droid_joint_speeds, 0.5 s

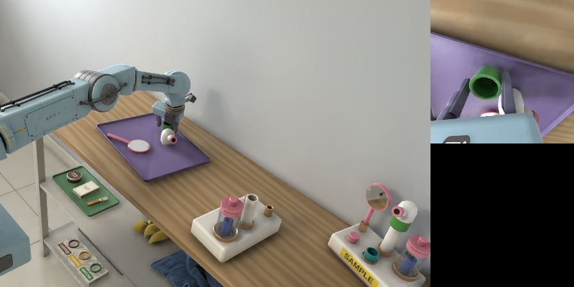R joints -11 79 -12 30 -3 71 143, 815 113 36, 20 7 -98, 34 -94 0, 55. Torso joints 541. Base. Camera -111 -779 818, 67 51 -53, 68 -72 17

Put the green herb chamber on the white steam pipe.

[0.00, 0.00, 0.00, 0.00, 0.00, 0.00, 0.00, 0.48, 0.000, 0.000, 0.000, 0.000]
